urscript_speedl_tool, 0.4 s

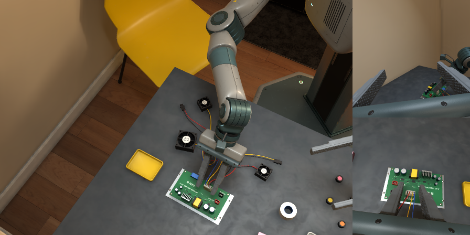R 41 1192 455, -29 83 -48, -86 0 52, 38. L 312 943 377, -98 7 -21, -21 -4 98, 128. Camera 1248, -4 86 50, 100 4 0

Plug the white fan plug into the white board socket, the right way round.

speedl(in_tool([0.042, 0.000, -0.140, 0.00, 0.00, 0.00]), a=5) # right
rq_move(179) # right
speedl(in_tool([0.000, 0.000, 0.000, 0.00, 0.00, 0.00]), a=5) # left
rq_move(0) # left
